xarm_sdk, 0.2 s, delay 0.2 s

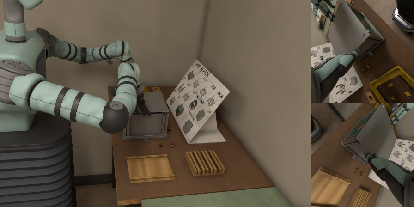R 470 -85 154, 19 -57 -80, 41 79 -46, 25, tips 46 87 63, 22 118 80, 4 131 84. L 475 281 155, 20 57 -80, -40 79 46, 25, tips 46 -87 62, 23 -121 81, 3 -129 86. Base. Camera 287 -994 708, 22 86 -46, 98 -20 8
right.set_servo_cartesian([469.6, -85.2, 154.3, -149.9, 22.7, 165.2])
right.set_gripper_position(263)
right.move_thumb(46.2, 87.0, 62.6)
right.move_index(22.4, 118.4, 79.6)
right.move_middle(3.6, 130.7, 83.6)
left.set_servo_cartesian([474.9, 281.3, 154.7, 149.8, 22.8, -166.1])
left.set_gripper_position(263)
left.move_thumb(46.4, -87.5, 62.0)
left.move_index(22.6, -120.8, 81.4)
left.move_middle(3.3, -129.3, 85.6)
base.move(0.0, 0.0, 0.0)

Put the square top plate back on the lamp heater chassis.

right.set_servo_cartesian([470.0, -79.0, 153.1, -150.7, 22.5, 165.6])
right.set_gripper_position(337)
right.move_index(24.1, 126.1, 69.1)
right.move_middle(5.1, 137.1, 73.7)
left.set_servo_cartesian([475.0, 276.3, 152.6, 150.8, 22.5, -166.8])
left.set_gripper_position(335)
left.move_thumb(46.3, -87.5, 62.1)
left.move_index(23.5, -125.3, 71.9)
left.move_middle(7.4, -138.3, 72.1)
base.move(0.0, 0.1, 0.0)
